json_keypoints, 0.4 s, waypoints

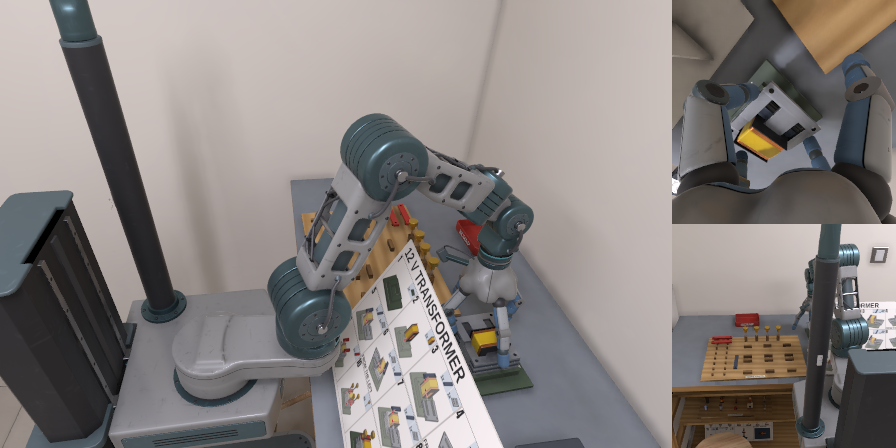R 578 39 67, 0 -8 -100, 100 5 0, 92, tips 0 -55 157, 100 0 154, 0 55 157, -100 0 155. Base. Camera 186 -508 764, 13 79 -60, 99 -15 2
{"arm": {"points": [577.2, 48.7, 186.7, 522.0, 36.5, 67.1, 633.4, 42.0, 67.1], "thumb": [0.0, -55.3, 157.2], "index": [99.7, 0.0, 154.3], "middle": [0.0, 55.3, 157.4], "ring": [-100.0, 0.0, 154.9]}, "base": [0.0, 0.0, 0.000]}

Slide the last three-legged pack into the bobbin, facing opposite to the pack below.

{"arm": {"points": [577.7, 38.5, 186.7, 529.8, 26.7, 67.1, 626.5, 31.4, 67.1], "thumb": [0.0, -49.3, 156.6], "index": [99.7, 0.0, 154.2], "middle": [0.0, 45.2, 156.3], "ring": [-99.9, 0.0, 155.0]}, "base": [0.1, 0.0, 0.000]}
